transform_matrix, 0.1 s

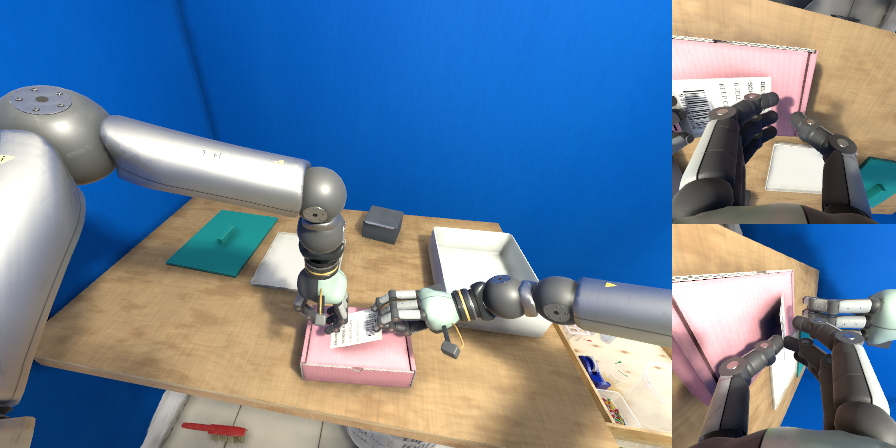R 490 -27 120, -9 90 -43, -6 42 90, 0, tips 0 -9 145, 23 18 146, 0 5 145, -23 18 147. L 477 99 125, 0 3 -100, -10 99 3, 13, tips 0 16 145, 23 -15 146, 0 -15 146, -23 -15 146. Base. Camera 142 13 615, 80 13 -59, 17 -99 0
right matrix: -0.995 -0.056 -0.085 0.490 -0.101 0.424 0.900 -0.027 -0.014 0.904 -0.427 0.120; gripper: 0.000; thumb: 0.000 -0.009 0.145; index: 0.023 0.018 0.146; middle: 0.000 0.005 0.145; ring: -0.023 0.018 0.147
left matrix: -0.995 -0.100 0.003 0.477 -0.100 0.995 0.027 0.099 -0.006 0.027 -1.000 0.125; gripper: 0.013; thumb: 0.000 0.016 0.145; index: 0.023 -0.015 0.146; middle: 0.000 -0.015 0.146; ring: -0.023 -0.015 0.146
base: 0.000 0.000 0.000

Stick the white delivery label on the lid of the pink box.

right matrix: -0.995 -0.055 -0.085 0.490 -0.100 0.430 0.897 -0.027 -0.013 0.901 -0.434 0.118; thumb: 0.000 -0.004 0.143; index: 0.023 0.018 0.147; middle: 0.000 -0.001 0.142
left matrix: -0.995 -0.100 0.005 0.478 -0.099 0.995 0.025 0.086 -0.007 0.024 -1.000 0.115; gripper: 0.014; index: 0.023 -0.015 0.147; middle: 0.000 -0.015 0.147
